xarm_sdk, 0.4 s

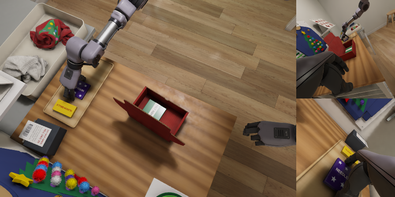R 510 -513 19, 3 -13 -99, 100 1 3, 96, tips 15 -9 124, 26 102 125, 5 102 125, -11 40 67, -27 38 60. L 392 235 153, 4 -13 -99, -29 95 -14, 31, tips 15 -23 125, 23 -70 125, 5 -70 125, -11 -40 66, -27 -38 59. Base. Camera 670 -23 890, -29 -18 -94, -46 89 -3
right.set_servo_cartesian([510.0, -512.8, 19.4, 178.1, 7.8, 90.2])
right.set_gripper_position(850)
right.move_thumb(15.2, -9.4, 123.6)
right.move_index(25.6, 102.5, 125.4)
right.move_middle(5.0, 102.5, 125.4)
right.move_ring(-11.3, 40.0, 66.5)
right.move_little(-27.0, 37.7, 59.8)
left.set_servo_cartesian([391.9, 234.8, 152.6, -171.9, 0.2, -162.9])
left.set_gripper_position(279)
left.move_thumb(15.3, -23.4, 124.7)
left.move_index(22.5, -70.0, 125.2)
left.move_middle(5.0, -69.7, 125.3)
left.move_ring(-11.2, -39.5, 66.2)
left.move_little(-27.1, -37.8, 59.4)
base.move(0.0, 0.0, 0.0)

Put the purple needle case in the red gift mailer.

right.set_servo_cartesian([509.8, -512.8, 18.8, 178.0, 7.7, 90.2])
right.set_gripper_position(748)
right.move_thumb(15.2, -1.4, 124.6)
right.move_index(25.6, 99.1, 125.5)
right.move_middle(5.0, 97.5, 125.4)
right.move_ring(-11.3, 39.7, 66.5)
right.move_little(-27.1, 37.7, 60.0)
left.set_servo_cartesian([391.8, 234.9, 152.6, -172.0, 0.2, -163.0])
left.move_thumb(15.2, -23.4, 124.7)
left.move_index(22.3, -70.0, 125.2)
left.move_middle(5.0, -69.0, 125.1)
left.move_ring(-11.4, -39.9, 66.9)
left.move_little(-27.1, -37.8, 59.5)
